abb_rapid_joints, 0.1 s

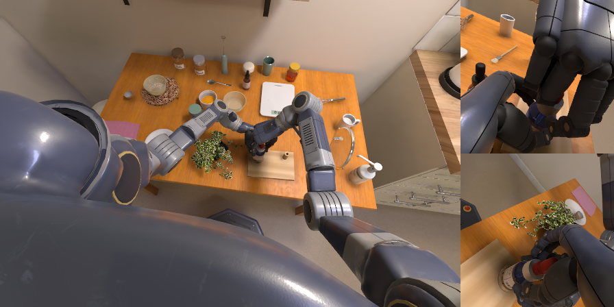R joints -16 34 -9 57 41 -97 -99, 431 32 122, 0 0 -100, -56 83 0, 42, tips 15 18 124, 24 75 125, 6 75 125, -10 40 66, -22 39 60. L joints 22 32 -43 37 91 -76 -46, 437 33 77, -59 -58 -56, -70 72 0, 38, tips 15 -17 124, 24 -70 125, 6 -71 125, -10 -43 56, -22 -42 51. Torso joints 694. Base. Head 22 66. Camera 89 24 782, 38 15 -91, 38 -93 0
T_ROB_R: MoveAbsJ [-15.6,34.5,-8.7,56.7,41.3,-97.4,-98.6], vmax, fine, tool0;
T_ROB_R: g_MoveTo 42.0;
T_ROB_R: Set_thumb [14.8,18.2,124.4];
T_ROB_R: Set_index [23.9,75.0,125.1];
T_ROB_R: Set_middle [6.2,75.3,125.4];
T_ROB_R: Set_ring [-10.1,40.0,66.0];
T_ROB_R: Set_little [-21.6,39.3,59.9];
T_ROB_L: MoveAbsJ [21.5,31.5,-43.2,37.1,90.5,-76.1,-45.7], vmax, fine, tool0;
T_ROB_L: g_MoveTo 38.4;
T_ROB_L: Set_thumb [15.1,-17.3,124.1];
T_ROB_L: Set_index [23.7,-70.0,125.5];
T_ROB_L: Set_middle [6.1,-71.5,124.7];
T_ROB_L: Set_ring [-10.3,-42.8,56.2];
T_ROB_L: Set_little [-21.9,-41.7,50.7];
Set_torso [694.1];
Set_base [0.0,0.0,0.0];
Set_head [22.2,65.9];

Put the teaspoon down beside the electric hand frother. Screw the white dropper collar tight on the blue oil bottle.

T_ROB_R: MoveAbsJ [-15.6,34.6,-8.7,56.5,41.4,-97.4,-98.6], vmax, fine, tool0;
T_ROB_R: g_MoveTo 41.9;
T_ROB_R: Set_thumb [14.7,18.3,124.4];
T_ROB_R: Set_index [23.9,75.4,125.1];
T_ROB_R: Set_middle [6.2,75.6,125.4];
T_ROB_R: Set_ring [-10.1,39.9,65.9];
T_ROB_R: Set_little [-21.2,39.0,59.5];
T_ROB_L: MoveAbsJ [21.5,31.6,-43.2,37.0,90.6,-76.1,-45.7], vmax, fine, tool0;
T_ROB_L: g_MoveTo 23.5;
T_ROB_L: Set_thumb [16.5,-33.8,121.3];
T_ROB_L: Set_index [22.8,-61.7,123.7];
T_ROB_L: Set_middle [5.8,-62.0,121.3];
T_ROB_L: Set_ring [-10.6,-42.3,55.9];
T_ROB_L: Set_little [-21.5,-41.7,50.6];
Set_head [22.1,65.8];
